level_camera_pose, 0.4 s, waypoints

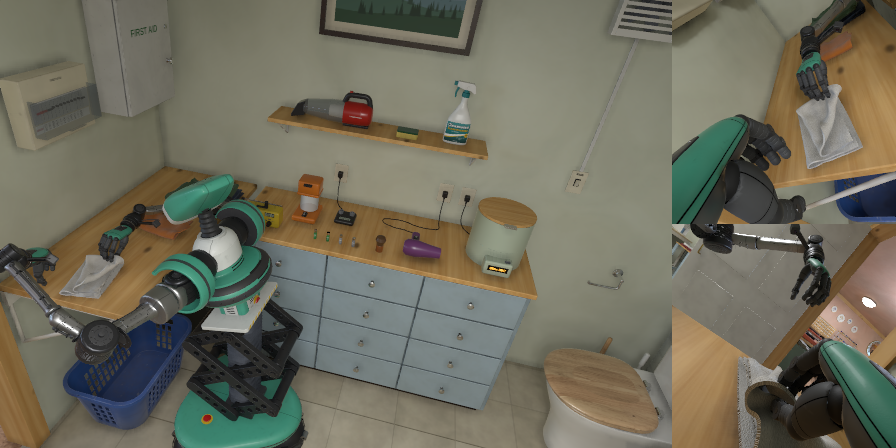R -748 1095 1395, -16 80 -58, -20 -60 -77, 4, tips 16 40 122, 21 59 125, 4 60 125, -12 56 122, -28 58 109. L -810 956 1111, -4 98 20, 15 21 -97, 44, tips 15 -18 124, 21 -76 125, 4 -77 125, -13 -77 122, -27 -78 109. Base. Camera 2011, 5 52 85, 99 -10 0
R313774599484580442480440423004t500500500i500500500m500500500r500500500l500500500 L298739528496598520515521403044t500500500i500500500m500500500r500500500l500500500 B500500500

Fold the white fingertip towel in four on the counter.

R315772601485581443479441422028t499485502i500508500m500507500r500511500l500512500 L298739528496598520515521403043m500501500r500501500l500502500
